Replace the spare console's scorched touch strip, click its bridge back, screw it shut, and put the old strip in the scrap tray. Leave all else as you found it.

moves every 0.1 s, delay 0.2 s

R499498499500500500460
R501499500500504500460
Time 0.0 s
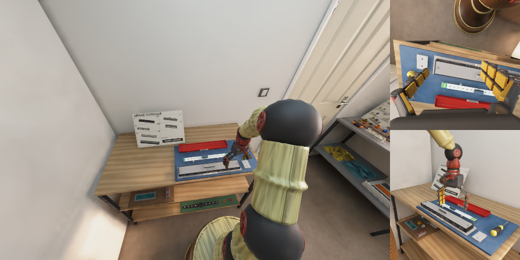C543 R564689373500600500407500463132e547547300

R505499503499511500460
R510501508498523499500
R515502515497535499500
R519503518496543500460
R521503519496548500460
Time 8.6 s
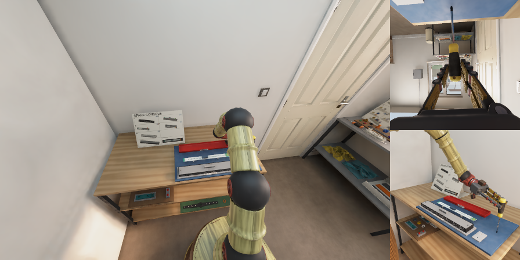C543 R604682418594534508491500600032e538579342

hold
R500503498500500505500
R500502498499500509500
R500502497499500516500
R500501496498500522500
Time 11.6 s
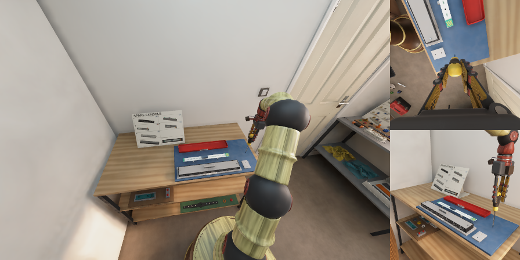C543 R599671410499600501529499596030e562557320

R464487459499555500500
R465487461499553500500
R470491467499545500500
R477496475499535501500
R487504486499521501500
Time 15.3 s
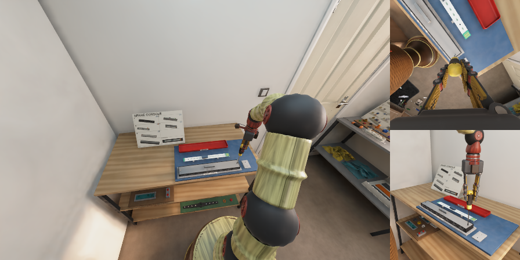C543 R579672390499600501526500597030e552547305

R501501499500467499500
hold
hold
hold
R499501499500478499500
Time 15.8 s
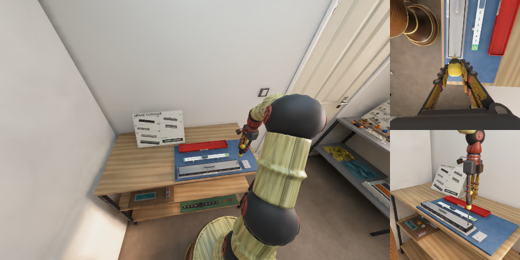C543 R580672390499600500477499597030e553547306

R497501500500456499500
R497501500500449499500
R497501500500448499500
R498501499501448500500
R498501498501448500500
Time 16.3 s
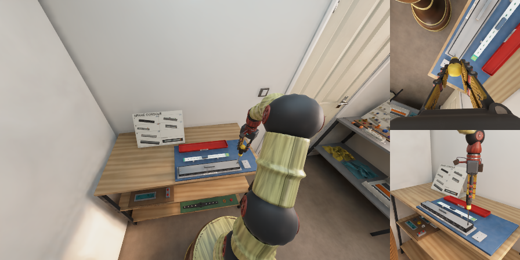C543 R579672391500600500419500559030e552547306

R498501498501448500500
R498501498500448500500
R498501498500448500500
R498501498500447500500
R498501497501447500500
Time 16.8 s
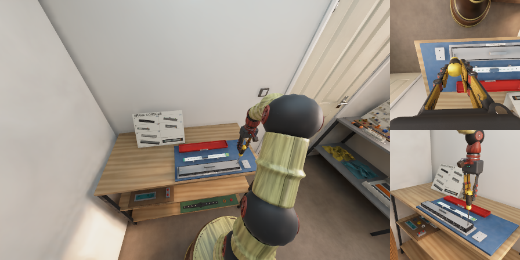C543 R578672391499600499406499467030e552547306

R498501497501448500500
R498501497501448500500
R499501497500448500500
R499501497500448500500
R499501497501452500500
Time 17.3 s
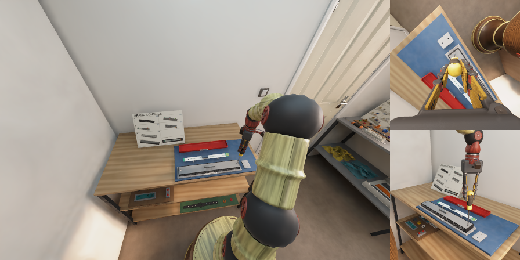C543 R577672390500600499475499403030e551547306

R499497497501473500500
R499493498501499500500
R499492499500527500500
R499494500500547500500
R500498500500555500500
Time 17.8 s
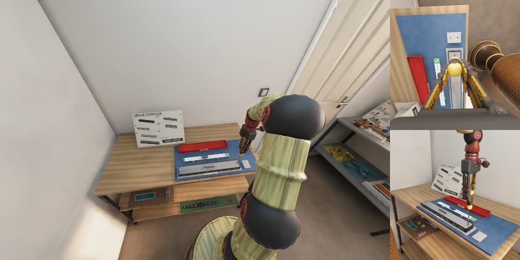C543 R577671389500600500500500400030e551547304

R500498500500556500500
R500498500500557500500
R500498500500557499500
R501498500500557499500
R501498500500557500500
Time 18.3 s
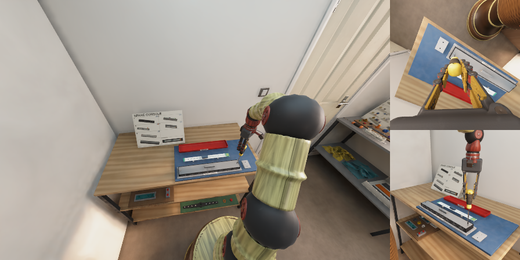C543 R577671390500600500413499451030e551547304

R501498499500557500500
R501498499500556500500
R501497498500556499500
R501498498500557499500
R501498497500557500500
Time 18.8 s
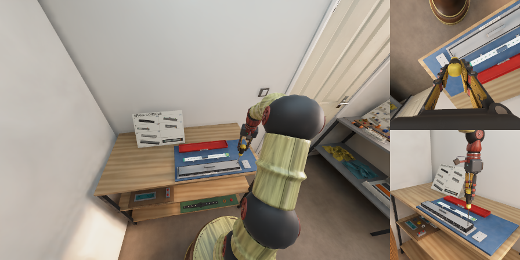C543 R578671390500600500415500553030e551547305

R501498497500557500500
R501498497500557500500
R500498497500557499500
R499498497500557499500
R499498497501557500500
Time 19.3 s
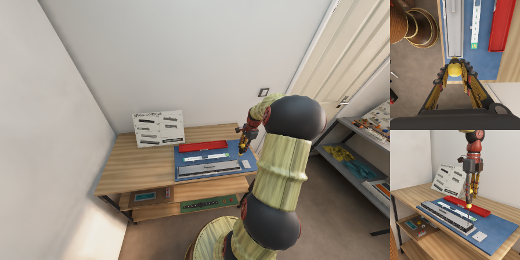C543 R579671390500600500507500600030e552547304

R499498497501557500500
R499498497500557500500
R498498497500557500500
R498498498500553499500
R498498498500533499500
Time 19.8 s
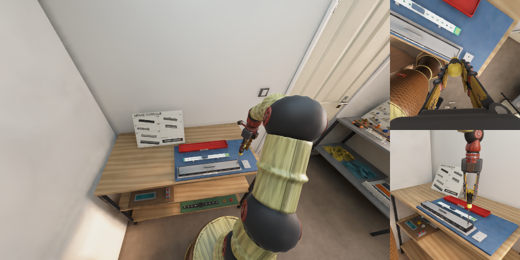C543 R579671389500600500591500542030e551547303

hold
hold
R500497499500500500500
hold
R500499498
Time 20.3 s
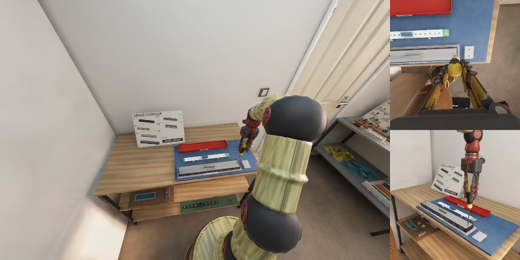C543 R578671389501600500599499514030e551547303

R499503498
R499506498500497500500
R500504499500476500500
R501501499500454500500
R501501499500444500500
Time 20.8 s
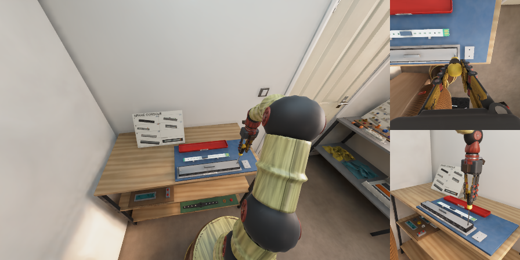C543 R579672389500600500596500528030e552547304

R501501500500442500500
R501501500500442500500
R500501500500442500500
R499501500501441500500
R499501500501441500500
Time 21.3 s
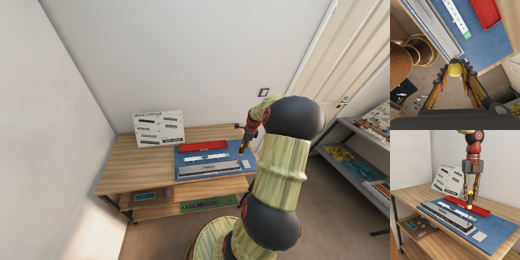C543 R579672390500600500522500598030e552548305

R499501500501442500500
R498501500500442500500
R498501500500441500500
R498501499501441500500
R497501498501442500500
